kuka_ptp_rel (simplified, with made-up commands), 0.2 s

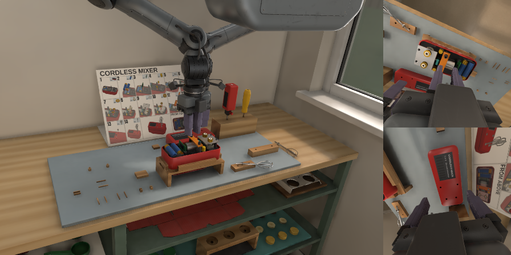R joints 62 12 -105 74 -63 -20 58, 418 -48 120, -1 0 -100, 100 4 -1, 94. L joints 72 15 -123 115 -59 -28 20, 230 66 175, -6 -2 -100, -24 97 0, 24. Torso joints 779. Base. Camera -599 491 642, 80 -41 -44, -42 -91 7

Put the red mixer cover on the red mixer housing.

R: PTP_REL {A1 -2.38, A2 -3.53, A3 -1.07, A4 -7.84, A5 3.15, A6 1.28, A7 -3.88}
L: PTP_REL {A1 -0.24, A2 8.40, A3 1.88, A4 3.01, A5 2.02, A6 2.74, A7 5.75}
L: GRIP(59.8)
